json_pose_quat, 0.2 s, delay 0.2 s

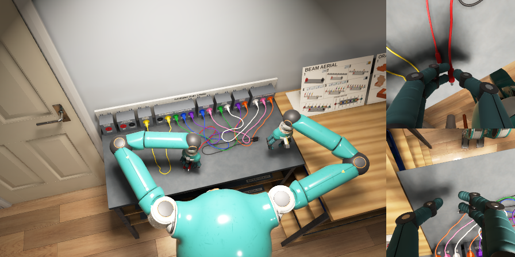R 382 -327 144, -1 1 -100, 0 100 1, 27, tips 0 -22 145, 12 22 147, -12 22 147. L 352 97 73, 0 4 -100, -55 -84 -3, 5, tips 0 13 145, 12 -10 147, -12 -10 146. Base. Camera -244 175 1384, 52 -8 -85, -11 -99 2
{"right": {"position": [0.382, -0.327, 0.144], "rotation": [0.004, 0.000, -1.000, -0.007], "gripper": 0.027, "thumb": [0.000, -0.022, 0.145], "index": [0.012, 0.022, 0.147], "middle": [-0.012, 0.022, 0.147]}, "left": {"position": [0.352, 0.097, 0.073], "rotation": [0.018, -0.959, 0.284, 0.006], "gripper": 0.005, "thumb": [0.000, 0.013, 0.145], "index": [0.012, -0.010, 0.147], "middle": [-0.012, -0.010, 0.146]}, "base": [0.000, 0.000, 0.000]}

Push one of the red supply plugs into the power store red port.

{"right": {"position": [0.382, -0.326, 0.144], "thumb": [0.000, -0.023, 0.145], "index": [0.012, 0.021, 0.147]}, "left": {"position": [0.373, 0.094, 0.135], "rotation": [0.019, -0.925, 0.379, 0.002], "gripper": 0.000, "thumb": [0.000, -0.002, 0.139], "index": [0.012, 0.003, 0.141], "middle": [-0.012, 0.003, 0.141]}}
